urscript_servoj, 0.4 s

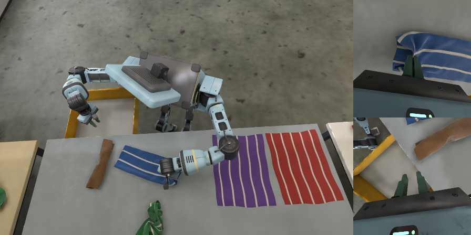R joints 133 74 -73 120 106 -102 -40, 427 -343 968, 9 11 -99, 100 -3 9, 24. L joints 136 35 -102 97 100 -84 60, 542 165 851, -1 -2 -100, 0 -100 2, 2. Torso joints 297. Base. Camera 707 327 2000, -41 -20 -89, -34 94 -5
servoj([2.3257, 1.2869, -1.2828, 2.0897, 1.8459, -1.7810, -0.6902]) # right
rq_move(200) # right
servoj([2.3741, 0.6163, -1.7741, 1.6925, 1.7476, -1.4578, 1.0494]) # left
rq_move(250) # left
set_torso([0.297])
set_base([0.000, 0.000, 0.0000])

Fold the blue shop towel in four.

servoj([2.3516, 0.5602, -1.7742, 1.5818, 1.8560, -1.5799, 0.9941]) # left
rq_move(255) # left
set_base([0.000, 0.000, -0.0001])
